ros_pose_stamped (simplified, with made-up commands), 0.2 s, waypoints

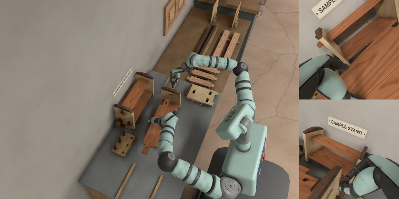R 587 -321 1051, -1 48 -88, 100 3 0, 0, tips 13 29 105, 14 47 106, 5 37 55. L 580 -48 941, 0 -16 -99, -100 -2 0, 67, tips 13 -2 105, 17 -82 106, 3 -80 105. Base. Camera 217 750 2363, 27 -54 -80, -91 -42 -3
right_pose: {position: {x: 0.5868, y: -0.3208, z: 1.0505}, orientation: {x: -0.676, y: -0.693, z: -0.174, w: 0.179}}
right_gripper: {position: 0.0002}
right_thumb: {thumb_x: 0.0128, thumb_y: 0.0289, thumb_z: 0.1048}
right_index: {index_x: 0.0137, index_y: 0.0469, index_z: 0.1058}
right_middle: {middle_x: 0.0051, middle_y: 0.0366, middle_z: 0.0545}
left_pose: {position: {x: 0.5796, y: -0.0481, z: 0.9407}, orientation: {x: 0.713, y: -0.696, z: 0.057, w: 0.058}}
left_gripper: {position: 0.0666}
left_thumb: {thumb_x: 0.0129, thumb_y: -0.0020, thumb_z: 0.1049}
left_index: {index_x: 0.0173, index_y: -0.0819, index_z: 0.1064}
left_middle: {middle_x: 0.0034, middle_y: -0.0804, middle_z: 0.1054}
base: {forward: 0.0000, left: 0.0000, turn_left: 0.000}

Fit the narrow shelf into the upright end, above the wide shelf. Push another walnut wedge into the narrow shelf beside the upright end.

right_pose: {position: {x: 0.5867, y: -0.3201, z: 1.0510}, orientation: {x: -0.676, y: -0.693, z: -0.174, w: 0.179}}
right_thumb: {thumb_x: 0.0137, thumb_y: 0.0378, thumb_z: 0.1018}
right_index: {index_x: 0.0150, index_y: 0.0385, index_z: 0.1029}
right_middle: {middle_x: 0.0050, middle_y: 0.0366, middle_z: 0.0543}
left_pose: {position: {x: 0.5805, y: -0.0635, z: 0.9431}, orientation: {x: 0.712, y: -0.697, z: 0.059, w: 0.058}}
left_gripper: {position: 0.0512}
left_thumb: {thumb_x: 0.0149, thumb_y: -0.0405, thumb_z: 0.0982}
left_index: {index_x: 0.0168, index_y: -0.0609, index_z: 0.1085}
left_middle: {middle_x: 0.0036, middle_y: -0.0652, middle_z: 0.1043}
base: {forward: 0.0000, left: 0.0001, turn_left: 0.000}
